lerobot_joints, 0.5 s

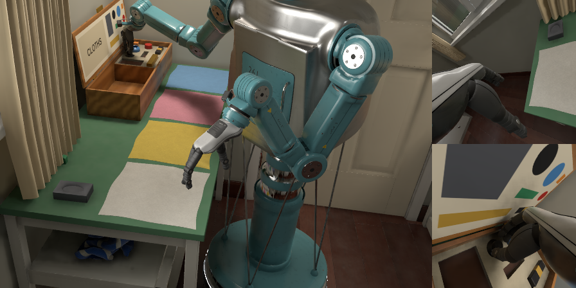R joints -14 41 76 78 12 -77 39, 100 -822 826, 3 -3 -100, -24 -97 3, 26, tips 15 26 125, 21 67 125, 4 67 126. L joints 19 -8 -22 135 -18 -110 10, 431 116 879, 0 0 -100, -100 0 0, 96, tips 15 12 123, 21 -106 124, 4 -106 125. Torso joints 249. Base. Camera 1007 787 1493, -57 -64 -52, -77 63 7
{"right_j1.pos": -14.1, "right_j2.pos": 40.7, "right_j3.pos": 75.6, "right_j4.pos": 77.8, "right_j5.pos": 12.4, "right_j6.pos": -77.1, "right_j7.pos": 39.1, "right_grip.pos": 27, "right_thumb_x.pos": 14.9, "right_thumb_y.pos": 26.3, "right_thumb_z.pos": 124.9, "right_index_x.pos": 21.4, "right_index_y.pos": 67.3, "right_index_z.pos": 125.5, "right_middle_x.pos": 3.5, "right_middle_y.pos": 67.2, "right_middle_z.pos": 125.8, "left_j1.pos": 19.5, "left_j2.pos": -8.2, "left_j3.pos": -22.0, "left_j4.pos": 134.9, "left_j5.pos": -18.1, "left_j6.pos": -110.3, "left_j7.pos": 9.9, "left_grip.pos": 100, "left_thumb_x.pos": 15.2, "left_thumb_y.pos": 12.0, "left_thumb_z.pos": 123.1, "left_index_x.pos": 21.2, "left_index_y.pos": -105.6, "left_index_z.pos": 124.2, "left_middle_x.pos": 4.1, "left_middle_y.pos": -106.2, "left_middle_z.pos": 125.3, "t1.pos": 249.0, "forward.pos": 0.0, "left.pos": 0.0, "turn_left.pos": 0.0}

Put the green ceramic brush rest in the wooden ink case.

{"right_j1.pos": -16.1, "right_j2.pos": 39.5, "right_j3.pos": 79.0, "right_j4.pos": 87.5, "right_j5.pos": 13.4, "right_j6.pos": -85.6, "right_j7.pos": 38.6, "right_grip.pos": 27, "right_thumb_x.pos": 14.7, "right_thumb_y.pos": 26.3, "right_thumb_z.pos": 124.8, "right_index_x.pos": 21.4, "right_index_y.pos": 67.7, "right_index_z.pos": 125.6, "right_middle_x.pos": 3.6, "right_middle_y.pos": 67.3, "right_middle_z.pos": 125.7, "left_j1.pos": 19.5, "left_j2.pos": -8.2, "left_j3.pos": -22.0, "left_j4.pos": 134.8, "left_j5.pos": -18.1, "left_j6.pos": -110.3, "left_j7.pos": 9.9, "left_grip.pos": 100, "left_thumb_x.pos": 15.1, "left_thumb_y.pos": 11.9, "left_thumb_z.pos": 123.1, "left_index_x.pos": 21.2, "left_index_y.pos": -105.6, "left_index_z.pos": 124.3, "left_middle_x.pos": 4.1, "left_middle_y.pos": -106.1, "left_middle_z.pos": 125.3, "t1.pos": 249.0, "forward.pos": 0.1, "left.pos": 0.0, "turn_left.pos": 0.0}
